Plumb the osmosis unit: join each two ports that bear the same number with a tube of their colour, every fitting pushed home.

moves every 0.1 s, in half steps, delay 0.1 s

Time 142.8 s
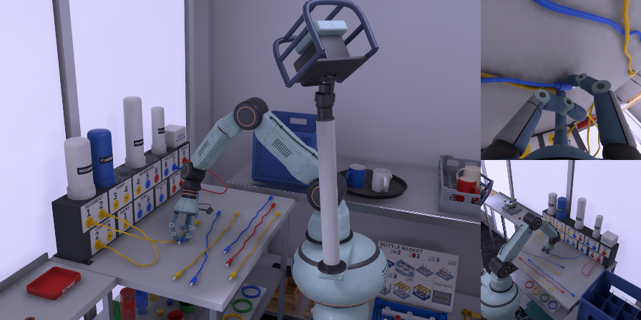C520 R450728652487588454476453415028t500528602i517509646m483509647e511608657

hold
R500502500
hold
R500502500
hold
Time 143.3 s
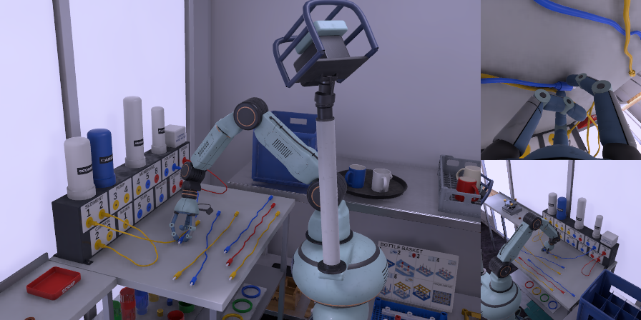C520 R450728652487588455476453415028t500528602i517509646m483510647e511608657

hold
hold
Ri491495500m508495500
Ri484491493m517490492
Ri483490492m518490491
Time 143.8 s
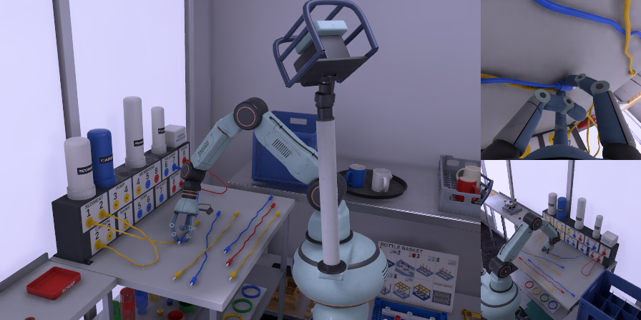C520 R450728652487588455476453415024t500528602i514508647m485508647e511608657

Ri480490487m520489487
Ri479492487m521492486
Rm522494486
Ri480496489m522496487
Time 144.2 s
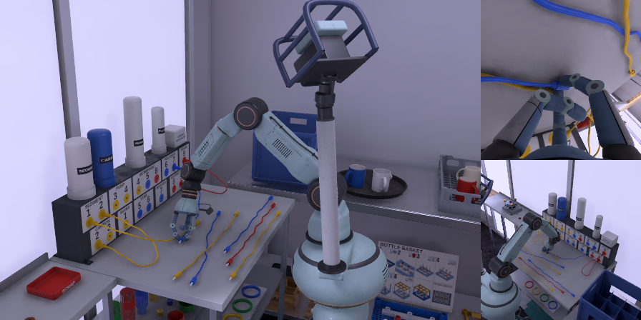C520 R450728652487588454476453415019t500528602i512500644m487502645e511608657

Rm522497488
Rt500500499
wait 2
R500498500
R500492502500502500500
R498480514
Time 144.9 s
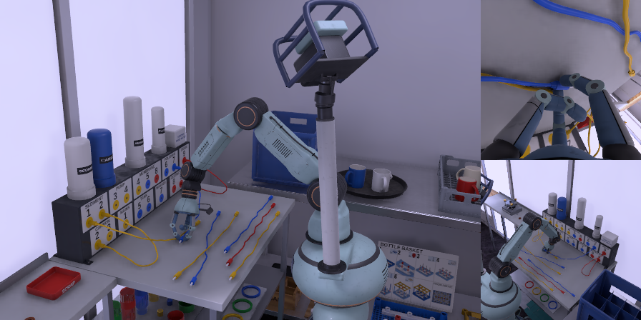C520 R450728652487588454476453415019t500528601i512500644m488502644e511608657

R497468531500506498500
R497456549499522494500
R500450563496540488500
R503454574492552485500
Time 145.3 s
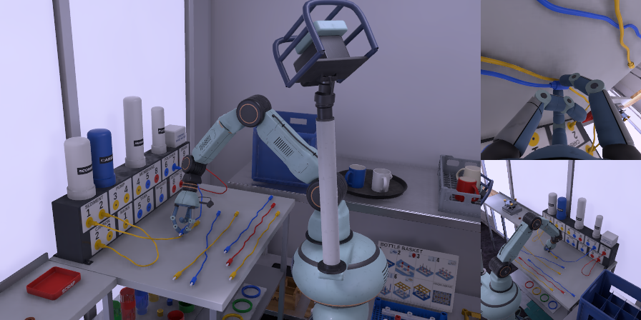C520 R449721658485588455468453418018t500528602i512500644m488502644e515605659

R505460584492556485500
R508468590490558487500
R508474592488558488500
R504478594486558488500
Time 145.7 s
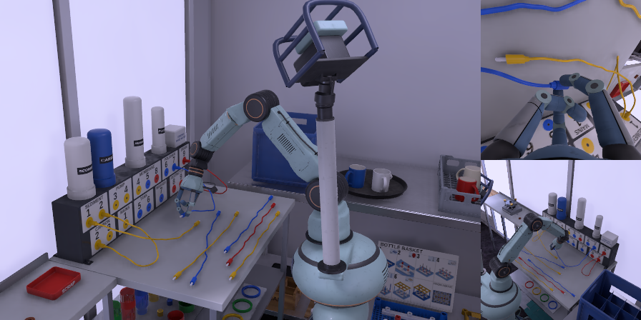C520 R451712676476587457433453442019t500528601i512500644m488502644e521602665

R498484593486558490500
R488488593487558492500
R477494590485556494500
R463500587483558496500
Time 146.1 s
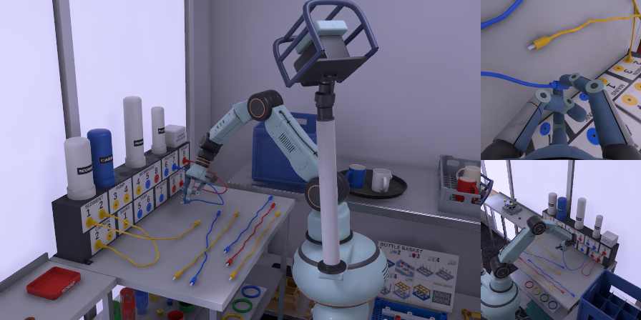C520 R450708697464585461413455482019t500528601i512499644m488502644e524604673

R454508580484558498500
R449516577484558500500
R448524571486556502500
R450534554488548504500
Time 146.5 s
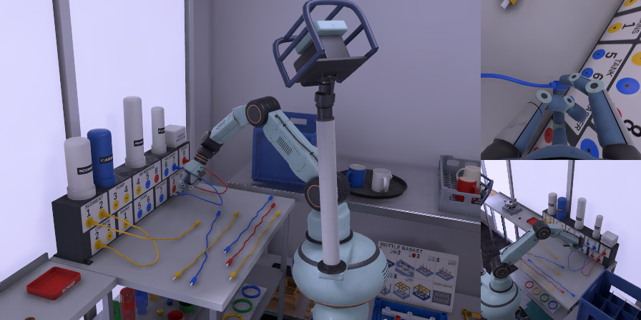C520 R441710716450581468414457527018t500528601i512499644m488502644e522613681

R455542535492536503500
R463538522496520503500
R474528514
R485516508
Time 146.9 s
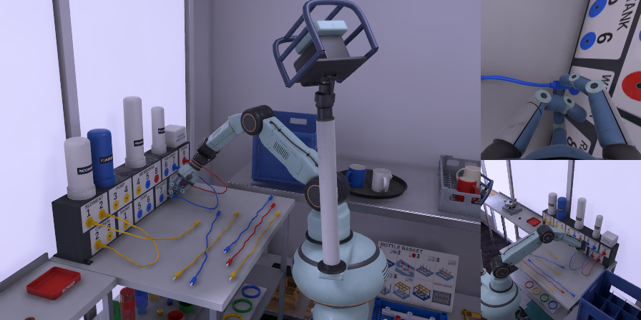C520 R431717725442578478425459552019t500528601i512499644m488502644e518622686

hold
hold
hold
hold
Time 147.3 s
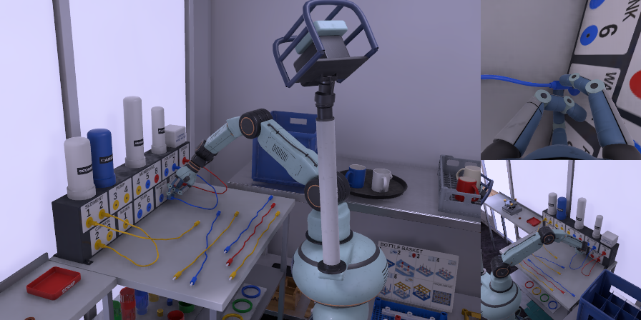C520 R429719727441578478425459552018t500528602i512499644m488502644e517625687

hold
R496502501500504500500
R490504503500508500500
R488506504500510498500
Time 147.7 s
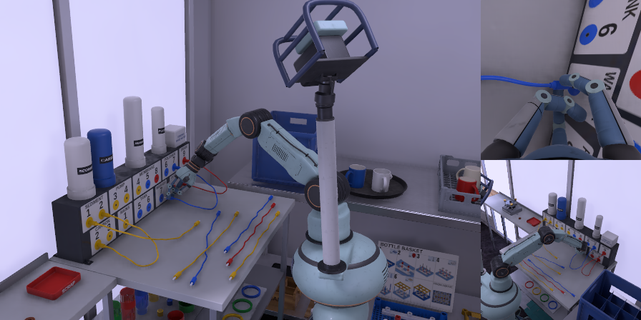C520 R428720727441578479426459554019t500528601i512499644m488502644e517625686

R488506504500510498500
R489506506500506500500
R491508507
R493508505
